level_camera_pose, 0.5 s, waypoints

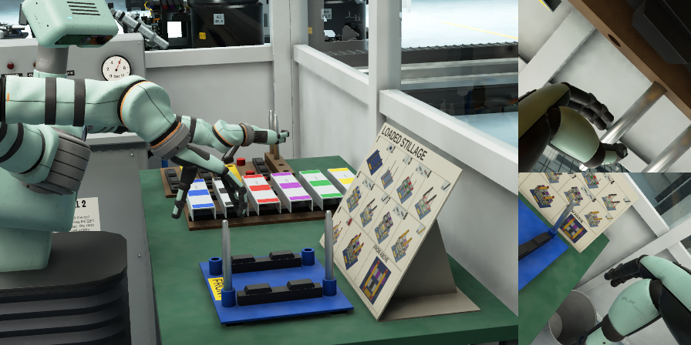R -93 403 1290, -1 100 0, 99 1 16, 81, tips 13 -10 103, 18 89 104, 3 90 105. L 30 534 2423, 32 5 95, -94 -7 32, 29, tips 13 -19 104, 18 -60 105, 4 -60 105. Base. Camera 648, -1 26 97, 100 3 0
R477601572499600500599501516081t500500500i500500500m500500500 L507634856532505595406493532029t500500500i500500500m500500500 B500500500

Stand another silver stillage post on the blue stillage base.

R477601572500600500599500516081 L508633856532505594406494533021t500495500i499504500m500505500
